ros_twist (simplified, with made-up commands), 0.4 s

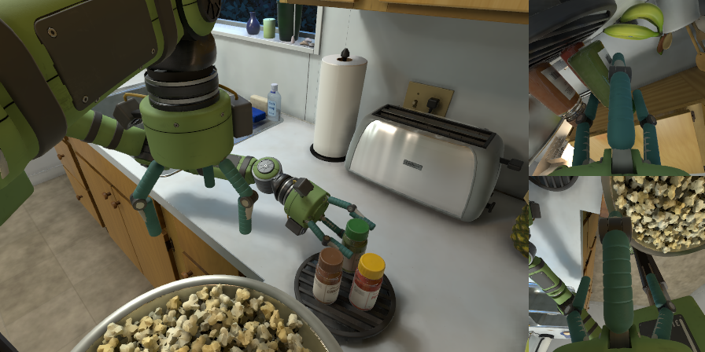R 454 -29 256, 0 0 -100, 0 -100 0, 102. L 696 73 93, 68 -72 -14, 73 68 3, 59. Camera 521 -304 503, 2 82 -57, 100 -2 -1

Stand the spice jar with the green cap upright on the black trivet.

right_twist: {linear: {x: 0.000, y: 0.000, z: 0.000}, angular: {x: 0.00, y: 0.00, z: 0.00}}
right_gripper: {position: 0.102}
left_twist: {linear: {x: 0.001, y: 0.000, z: -0.024}, angular: {x: 0.00, y: 0.00, z: 0.00}}
left_gripper: {position: 0.048}
